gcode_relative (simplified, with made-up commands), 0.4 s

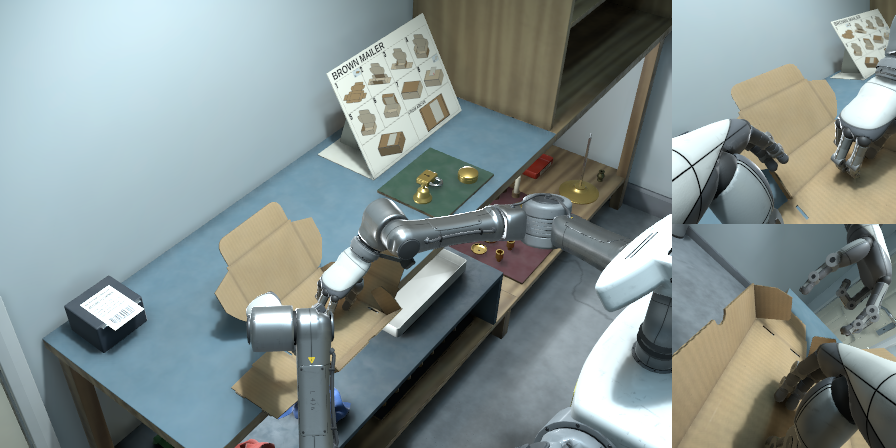R 691 -50 20, 19 0 -98, 16 99 3, 37, tips 14 24 134, 26 77 135, 7 77 135, -11 43 72. L 685 111 105, -2 -37 -93, -93 35 -12, 83, tips 11 -1 134, 26 -101 136, 7 -100 135, -11 -44 71. Base. Camera -103 887 1289, 49 -59 -64, -78 -63 -2

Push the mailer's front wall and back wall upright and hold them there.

T1 G91 G1 X-0.1 Y0.4 Z0.1 A0.0 B0.0 C0.0 S46.1
T2 G91 G1 X-0.8 Y15.5 Z-6.0 A-12.5 B4.0 C7.9 S89.8
T2 M100 (thumb) -0.5 3.1 0.0
T2 M100 (index) 0.0 -2.3 0.0
T2 M100 (middle) 0.0 -2.5 0.0
